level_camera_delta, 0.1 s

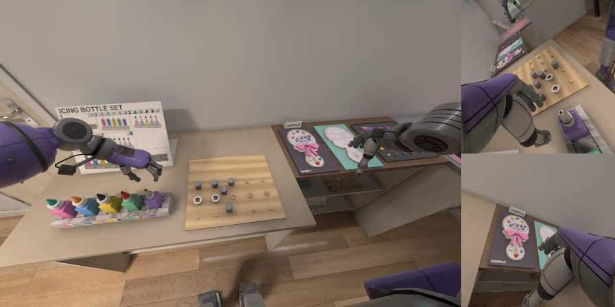R 394 368 312, 0 100 0, 34 0 94, 96, tips 15 -12 123, 21 106 124, 4 106 125, -13 107 122. L -287 447 286, -2 100 -1, -98 -2 -18, 43, tips 15 -18 124, 24 -76 126, 6 -76 125, -10 -40 66. Base. Camera 1429, 0 75 66, 100 0 0

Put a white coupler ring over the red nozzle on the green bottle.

R500499500500500500500t500500500 L554512501501467499501t500500500i499500499m500500500r500500500
